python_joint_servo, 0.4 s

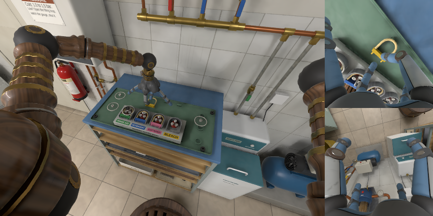R joints 1 96 83 95 -96 -96 -130, 516 -705 260, 0 0 -100, 84 54 0, 195, tips 0 -110 179, 109 0 179, 0 109 179, -109 0 179. L joints 49 101 -113 101 -85 68 50, 688 307 68, -1 5 -100, 100 1 0, 23, tips 0 21 179, 145 0 158, 0 -21 179, -144 0 159. Torso joints 346. Base. Camera 113 25 708, 63 21 -75, 32 -95 0
right.servo_j([0.026, 1.671, 1.447, 1.667, -1.680, -1.684, -2.277])
right.gripper.move(0.195)
right.move_thumb(0.000, -0.110, 0.179)
right.move_index(0.109, 0.000, 0.179)
right.move_middle(0.000, 0.109, 0.179)
right.move_ring(-0.109, 0.000, 0.179)
left.servo_j([0.850, 1.770, -1.966, 1.763, -1.475, 1.191, 0.866])
left.gripper.move(0.023)
left.move_thumb(0.000, 0.021, 0.179)
left.move_index(0.145, 0.000, 0.158)
left.move_middle(0.000, -0.021, 0.179)
left.move_ring(-0.144, 0.000, 0.159)
torso.move(0.346)
base.move(0.000, 0.000, 0.000)

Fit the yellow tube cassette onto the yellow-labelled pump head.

right.servo_j([0.026, 1.670, 1.448, 1.665, -1.679, -1.684, -2.276])
left.servo_j([0.850, 1.768, -1.970, 1.766, -1.485, 1.184, 0.872])
left.gripper.move(0.024)
left.move_index(0.146, 0.000, 0.158)
left.move_middle(0.000, -0.022, 0.179)
left.move_ring(-0.148, 0.000, 0.156)
base.move(0.000, 0.000, -0.001)
